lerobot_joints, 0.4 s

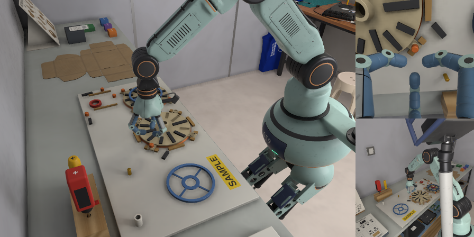R joints 6 28 94 2 48 -67, 504 -55 85, 0 0 -100, 50 87 1, 27, tips 0 -22 132, 18 10 132, -18 11 132. Torso joints 224. Base. Camera 644 650 678, -25 -76 -60, -95 32 0
{"j1.pos": 6.1, "j2.pos": 28.0, "j3.pos": 94.2, "j4.pos": 1.7, "j5.pos": 47.7, "j6.pos": -67.4, "grip.pos": 19, "thumb_x.pos": 0.0, "thumb_y.pos": -21.8, "thumb_z.pos": 132.2, "index_x.pos": 18.5, "index_y.pos": 10.5, "index_z.pos": 132.0, "middle_x.pos": -18.5, "middle_y.pos": 10.7, "middle_z.pos": 132.2, "t1.pos": 223.9, "forward.pos": 0.0, "left.pos": 0.0, "turn_left.pos": 0.0}

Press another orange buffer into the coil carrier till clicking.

{"j1.pos": 6.2, "j2.pos": 28.0, "j3.pos": 94.2, "j4.pos": 1.8, "j5.pos": 47.7, "j6.pos": -67.5, "grip.pos": 19, "thumb_x.pos": 0.0, "thumb_y.pos": -21.1, "thumb_z.pos": 131.7, "index_x.pos": 17.9, "index_y.pos": 10.1, "index_z.pos": 131.6, "middle_x.pos": -18.3, "middle_y.pos": 10.3, "middle_z.pos": 132.1, "t1.pos": 223.9, "forward.pos": 0.0, "left.pos": -5.4, "turn_left.pos": 0.0}
